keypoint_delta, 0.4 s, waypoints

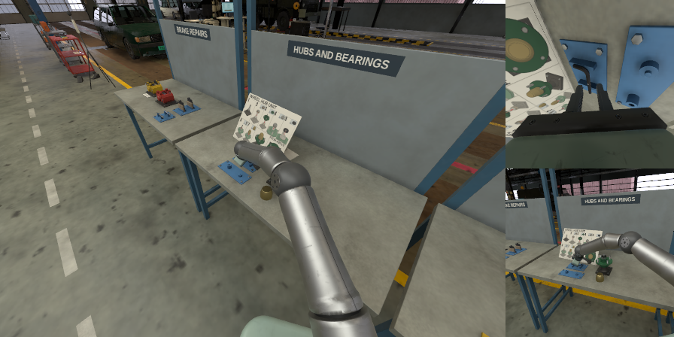R -36 639 798, 2 75 66, -67 50 -55, 26. Camera 699, 0 66 75, 100 0 0

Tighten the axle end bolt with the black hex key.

R502502503499500500499500500
